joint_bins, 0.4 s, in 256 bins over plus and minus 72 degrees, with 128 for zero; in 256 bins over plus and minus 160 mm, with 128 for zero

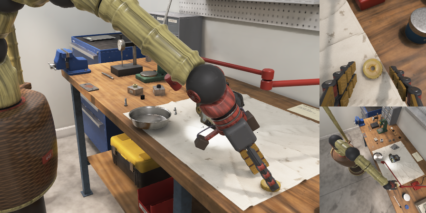R joints 15 42 33 49 37 33 -62, 901 -138 44, 53 20 -83, 35 -94 -1, 68. Torso joints 253. Camera 811 -800 464, -23 90 -37, 97 25 0

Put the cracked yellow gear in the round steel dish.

127 133 127 124 128 128 128 107 128
